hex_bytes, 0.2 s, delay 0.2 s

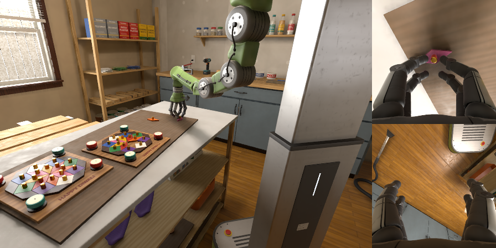R 774 295 1109, 0 100 0, -98 0 -20, 126, tips 18 -74 147, 18 74 147, -18 74 147, -18 -74 147. L -44 408 1156, 0 100 0, -69 0 -72, 21, tips 18 18 147, 18 -19 147, -18 -18 147, -18 18 146. Base. Camera 442, 1 37 93, 100 -2 0

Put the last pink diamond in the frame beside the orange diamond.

800800800800800800000800800800800800800800800800800800800800800800800800800F1B8007E28008008247FB8008188018007DC7FA800800800
